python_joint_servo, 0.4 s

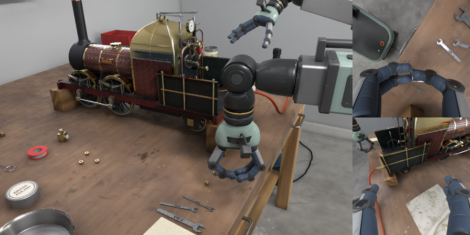R joints 28 100 178 54 -101 3, 643 -267 232, 30 75 -59, 93 -36 2, 126, tips 0 -75 146, 12 74 147, -12 74 147. L joints 11 91 21 1 -91 -161, 481 249 40, -1 -1 -100, 87 50 -1, 1, tips 0 11 129, 12 -8 130, -12 -7 130. Torso joints 609. Camera 297 777 463, 48 -76 -44, -86 -52 -4
right.servo_j([0.492, 1.737, 0.178, 0.949, -1.756, 0.046])
right.gripper.move(0.126)
right.move_thumb(0.000, -0.075, 0.146)
right.move_index(0.012, 0.074, 0.147)
right.move_middle(-0.012, 0.074, 0.147)
left.servo_j([0.187, 1.585, 0.021, 0.009, -1.596, -2.803])
left.gripper.move(0.001)
left.move_thumb(0.000, 0.011, 0.129)
left.move_index(0.012, -0.008, 0.130)
left.move_middle(-0.012, -0.007, 0.130)
torso.move(0.609)

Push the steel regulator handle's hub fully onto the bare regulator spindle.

left.servo_j([0.225, 1.589, 0.040, 0.101, -1.642, -2.699])
left.gripper.move(0.000)
left.move_thumb(0.000, 0.005, 0.125)
left.move_index(0.012, -0.004, 0.128)
left.move_middle(-0.012, -0.004, 0.128)
